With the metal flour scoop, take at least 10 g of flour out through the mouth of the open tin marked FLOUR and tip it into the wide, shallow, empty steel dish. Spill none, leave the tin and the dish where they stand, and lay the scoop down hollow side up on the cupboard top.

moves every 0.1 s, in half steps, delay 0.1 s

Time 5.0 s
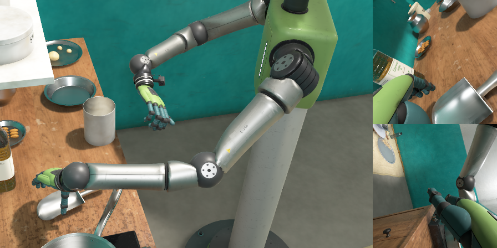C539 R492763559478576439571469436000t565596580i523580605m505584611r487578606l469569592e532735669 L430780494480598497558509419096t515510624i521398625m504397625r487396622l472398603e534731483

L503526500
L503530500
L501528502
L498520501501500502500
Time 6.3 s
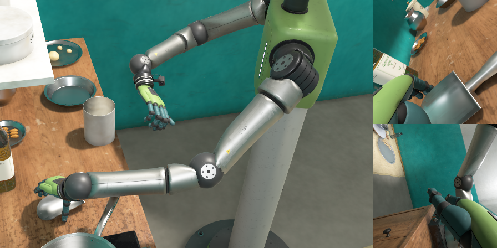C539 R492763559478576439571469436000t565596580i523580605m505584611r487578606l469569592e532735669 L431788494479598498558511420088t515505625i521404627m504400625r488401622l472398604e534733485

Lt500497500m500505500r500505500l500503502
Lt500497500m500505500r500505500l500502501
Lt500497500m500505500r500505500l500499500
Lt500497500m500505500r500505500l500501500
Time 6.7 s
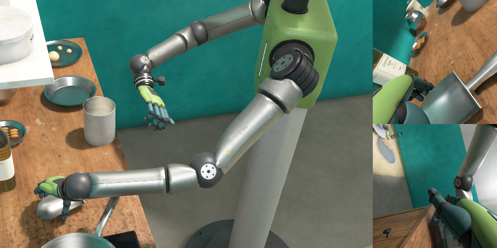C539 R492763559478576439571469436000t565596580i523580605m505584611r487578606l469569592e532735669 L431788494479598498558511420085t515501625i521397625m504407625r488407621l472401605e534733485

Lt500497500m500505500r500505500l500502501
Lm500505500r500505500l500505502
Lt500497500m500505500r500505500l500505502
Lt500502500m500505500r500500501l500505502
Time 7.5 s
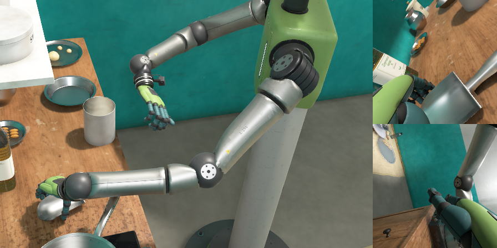C539 R492763559478576439571469436000t565596580i523580605m505584611r487578606l469569592e532735669 L431788494479598498558511420079t515500625i521397625m504417625r487412622l473413609e534733485

Lt501470498i500514503m500508499r500502500
Lt501475498m500512499r500505500
Lt501475497i500511501m500515498r500506500l500502501
hold
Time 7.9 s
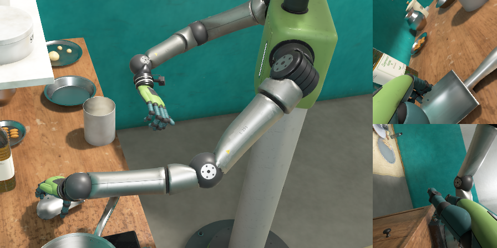C539 R492763559478576439571469436000t565596580i523580605m505584611r487578606l469569592e532735669 L431788494479598498558511420067t516492625i521405627m504414625r487411622l473409608e534733485

Lt500475497i500508501r501506500
Li500505501r501506500
L500498500
L500490500
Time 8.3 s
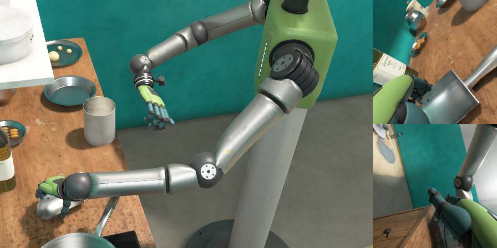C539 R492763559478576439571469436000t565596580i523580605m505584611r487578606l469569592e532735669 L431788494479598498558511420065t517491625i520407627m504415625r488412622l473411609e534733485

L501480502
L505464509498500501500t498476497i500508501
L511450520494500505500
L520440538488500510500
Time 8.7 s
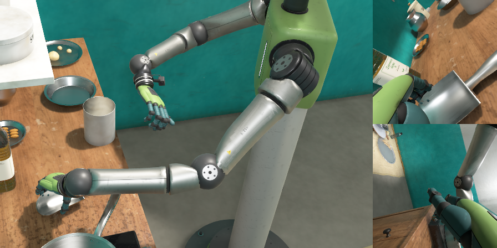C539 R492763559478576439571469436000t565596580i523580605m505584611r487578606l469569592e532735669 L431784495479598498558511420065t517491625i521406627m503416625r488413622l473411609e535733483

L529434551486498514500
L536432566482498519500
L538432572481498521500
L539432574481500521500
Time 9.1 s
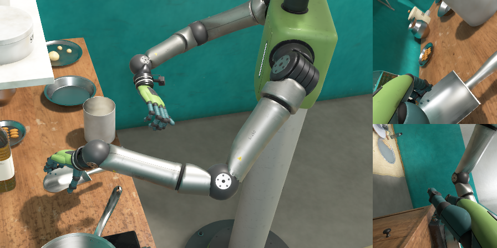C539 R492763559478576439571469436000t565596580i523580605m505584611r487578606l469569592e532735669 L436769505468594486558507419064t516491625i521407627m503416625r488413622l473411609e545734475

L537430575481500521500
R495496497 L539432574478498520500
R487492493 L537432571478498520500
R474488487 L535432572479498519500
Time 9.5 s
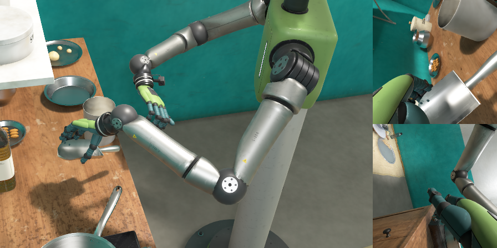C539 R492763559478576439571469436000t565596580i523580605m505584611r487578606l469569592e532735669 L444754521454584470559503419064t516491625i521407627m504416625r488413622l473411609e548735473

R466488484 L535432572479498519500t498476497i500506501m501513498r500506500
R462490482 L535436569479500519500
R465494482 L531442560481500518500
R473498486 L524458545487498513500
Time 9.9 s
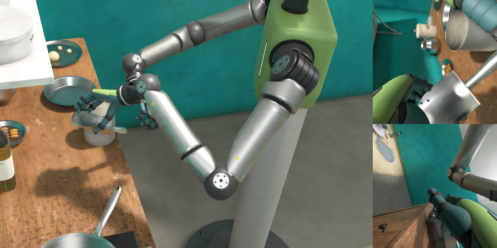C539 R485761556479576439571469436000t565596580i523580605m505584611r487578606l469569592e528732663 L451739536443570457559499419065t516491625i521407627m504416626r488413622l473411609e543736479

R482500494 L515474529492500509500
R492500496 L507486515
R499500498
hold
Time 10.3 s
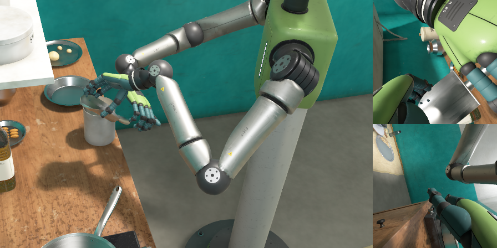C539 R481760554478576439571469436000t565596580i523580605m505584611r487578606l469569592e526731659 L455732543438562452560498420065t516491625i521407627m504416626r488413622l473411609e539737483

hold
R493504501500498503500
R484508500
R472512500498498507500
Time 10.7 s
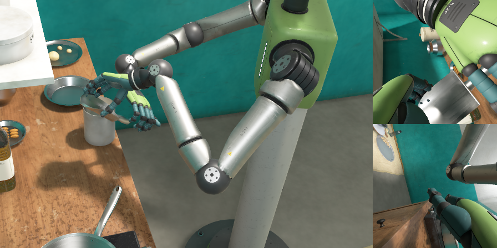C539 R480761554478576439571470437000t565596580i523580605m505584611r487578606l469569592e526731659 L455732543438562452560498420065t516491625i521407627m504416626r488413622l473411609e539737483

R462518500496496511500
R459520500498494510500
R459518500498496510500
R463512502498498507500
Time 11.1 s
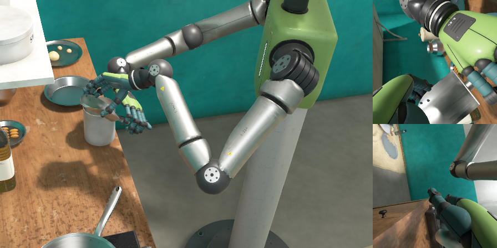C539 R473764554476573436575473440000t565596580i523580605m505584611r487578606l469569592e525730653 L455732543438562452560498420065t516491625i521407627m504416626r488413622l473411609e539737483

R468508505
R478506502500500503500
R487504503
R494500502
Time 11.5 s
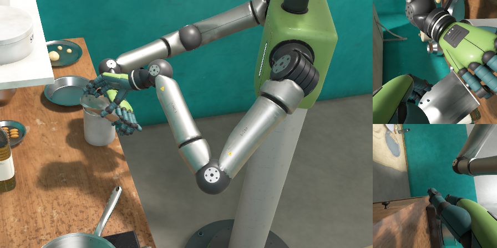C539 R466766554474571435577475441000t565596580i523580605m505584611r487578606l469569592e523728647 L455732543438562452560498420065t516491625i521407627m504416626r488413622l473411609e539737483

hold
hold
Ri500492496m500491496r501492496l501494496
Ri500487493m500486492r501486492l501489493
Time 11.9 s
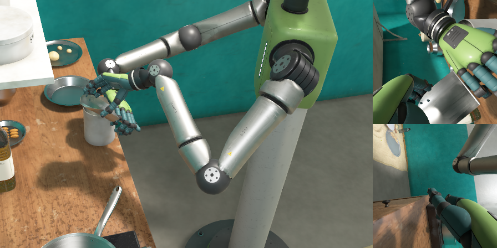C539 R465766554473571435577475441000t565596580i523580605m505584611r487578605l469568591e523728647 L455732543438562452560498420065t516491625i521407627m504416626r488413622l473411609e539737483

Ri500487493m500486492r501487492l501490493
Ri500489492m500488491r500488491l501491492
Ri500491491m500489490r500490490l500501501
Ri500492490m500491489r500491490
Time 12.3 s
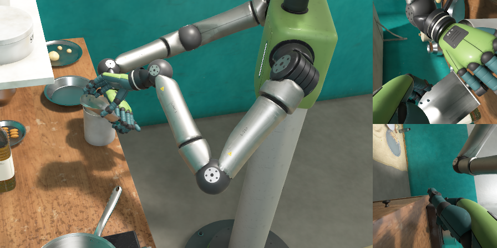C539 R465766554473571435577475441000t565596580i523564595m505566600r487561594l470556582e523728647 L455732543438562452560498420064t516491625i521406627m504416626r487413622l473411609e539737483

Ri500493490m500492489r500493489
Ri500494490m500493489r500494489
Ri499497495m501493488r500494489
Ri500501503m500493488r500495488
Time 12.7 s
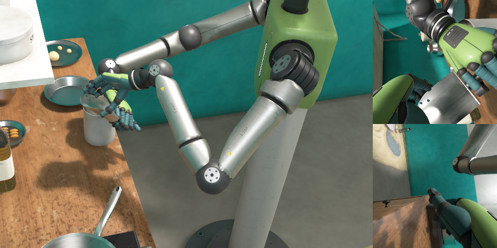C539 R465766554473571435577475441000t565596580i522555582m505555585r488551580l470560586e523728647 L455732543438562452560498420064t516491625i520406627m504416626r487413622l473411609e539737483

R500500500m500494488r500496492 Lt497476497i501506501
Ri500500499m500501500r501500500l500498498
Rt498501500i500499499m500500499r501500500
Rt496502500i500499498m500500499r500500499l500497498
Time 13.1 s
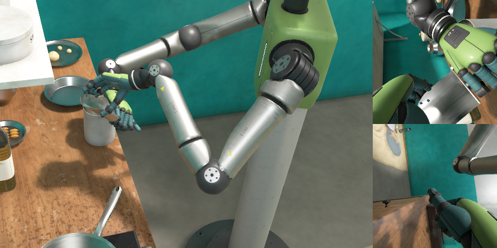C539 R465766554473571435577475441000t565596580i522556584m505550576r488548573l470559585e523728647 L455732543438562452560498420064t516490625i521406627m504416626r487413622l473411609e539737483

Rt495502499i500499498m500500498r499500499l500497498
Rt496502499i500498497m500500498r499500498l500497498
Rt496502499i500498497m500500498l500498497
R499502498t496502499i500499497m500499497r500500498l501498498
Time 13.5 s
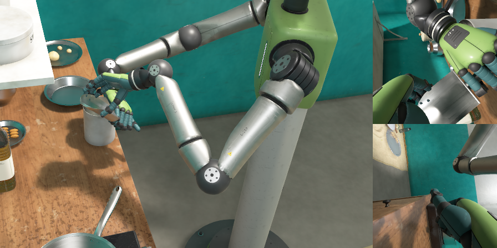C539 R465766554473571435577475441000t559598579i522554581m505549575r487548571l470555582e523728647 L455732543438563452560498420064t516490625i521406627m504416626r487413622l473411609e539737483

R500502497i500499497r500500498
R500502497t497501499i500499497m500500497r500500498l500499499
R500502497i500499497m500500497r500500498l500499499
R500502497i500499497r500500498
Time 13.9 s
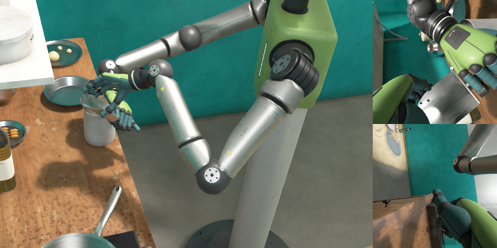C539 R465767554473571435577475441000t555600578i522552579m505548573r487549569l470554580e523728647 L455732543438562452560498420064t516490625i521406627m504416626r487413622l473411609e539737483

Rt499500500m500500497r500500498l500499499
R500500500502500499500i500499497m500500497r500500498 Lt496477497i500506501m501513498
Rr500500498l500499499
Ri500499497m500500497r500500498l500499499
Rr500500498 Lt496482499i500505501m501510499r500504500
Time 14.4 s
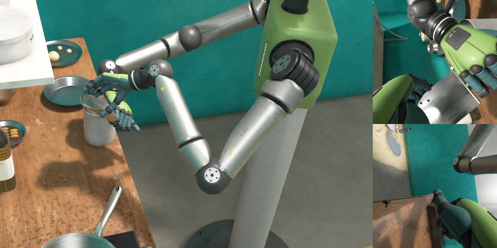C539 R465767553473571435577475441000t554600578i522551576m505547571r488548567l470553579e523728646 L455732543438562453560498420064t516490625i521406627m504416626r487413622l473411609e539737483

Ri500499497m500500497r500500498l500499499 L502500499t499494500i500502501m500503500r500501500
Rm500500497r500500498l500499499 Lt500501500i501500500m500499500r500499500
Ri500499497r500500498 Lt500501500i501500500m500499500r500499500l500498500
Rm500500497r500500498l500499499 Lt499501500i501500500m500498500r500498500l500498499
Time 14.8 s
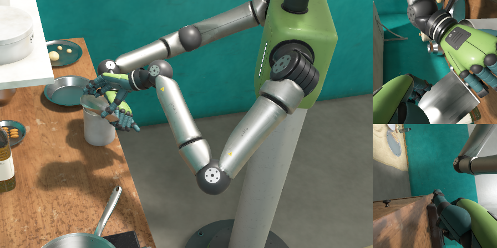C539 R465767553473571435577475441000t554600578i522549575m505546569r488547565l470552578e523728646 L455732543438563453560498420069t517493625i520403627m504415626r487412622l473411609e539737483

R500500500t501500500i500499497r500500498 Lt499501500i500499500m500498500r500497500l500497499
Rt504499501m500500497r500500498l500499499 Lt499506500i500497499m500493499r500493500l500493497
Rt506498501i500500497l500499499 Lt499513499i500494498m500485498r500490500l499490496
Rt507497502i500500497m500500497r500500498 Lt499514499i500493498m500488499
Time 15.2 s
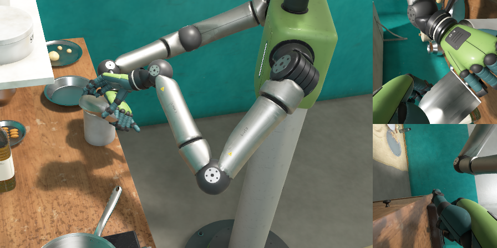C539 R465767554473572436577475441000t558599578i522548572m505545567r488546564l470551577e523728646 L455732543438563453560498420077t516497625i521402626m504409626r487407622l473408608e539737483

Rt506497501i500500497l500499499 Lt499508500i500490497m500494500l499494497
Rm500500497r500500498 Lt500501500l499496498
Ri500500497l500499499 Lt500497500i500498499m500501500
Rr500500498 Lt500497500
